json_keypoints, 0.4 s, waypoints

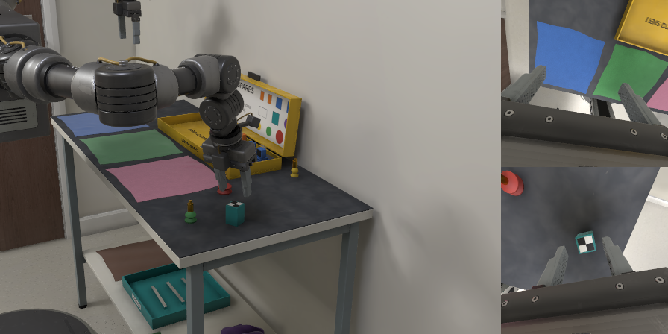R 442 -518 889, 23 12 -97, 46 -89 0, 53. L 541 329 1093, 0 0 -100, 0 -100 0, 110. Base. Camera -215 -1605 1436, 50 78 -36, 85 -53 2
{"right": {"points": [414.2, -531.9, 1005.2, 425.3, -485.4, 889.2, 458.9, -550.6, 889.4]}, "left": {"points": [540.7, 329.5, 1212.8, 540.7, 264.5, 1092.8, 540.7, 394.5, 1092.8]}, "base": [0.0, 0.0, 0.000]}

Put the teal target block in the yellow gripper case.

{"right": {"points": [416.0, -532.7, 959.3, 426.7, -486.1, 843.3, 460.7, -551.1, 843.5]}, "left": {"points": [540.8, 329.6, 1212.7, 540.8, 264.6, 1092.7, 540.8, 394.6, 1092.7]}}
